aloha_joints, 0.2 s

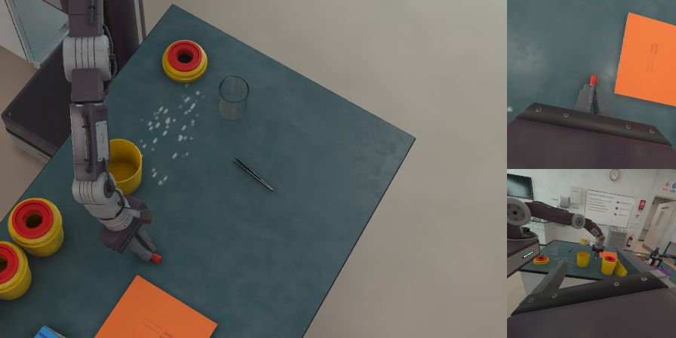R joints 22 44 108 68 95 4, 405 -62 326, 0 100 -10, 93 4 36, 110. L joints 36 86 36 -27 47 71, 483 597 23, 0 41 -91, 100 0 0, 11. Torso joints 762. Camera 863 962 1710, -37 -14 -92, -51 86 7
[0.622, 1.496, 0.629, -0.473, 0.818, 1.239, 0.10, 0.377, 0.776, 1.886, 1.188, 1.655, 0.072, 1.00, 0.762]

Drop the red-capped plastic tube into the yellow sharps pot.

[0.621, 1.305, 0.888, -0.492, 0.757, 1.277, 0.07, 0.378, 0.775, 1.888, 1.187, 1.655, 0.070, 1.00, 0.762]
